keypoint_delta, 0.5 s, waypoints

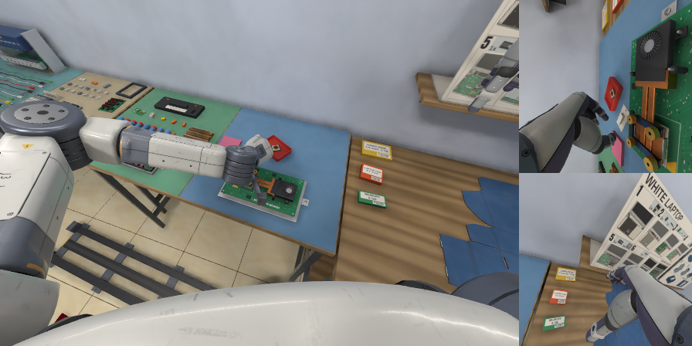R 416 195 325, 0 100 0, 73 0 69, 96, tips 15 -12 123, 21 106 124, 4 106 125, -13 107 122, -28 104 102. L -25 473 409, -37 75 54, -82 1 -58, 15, tips 15 -26 125, 15 -68 126, 6 -43 74, -10 -40 66, -21 -39 60. Base. Head -5 54. Camera 561, 0 81 59, 100 0 0

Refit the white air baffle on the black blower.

R498499500501501499501501499 L454506638589560374592559384t500499500i499501500m500500500r500500500l500500500 B500500500
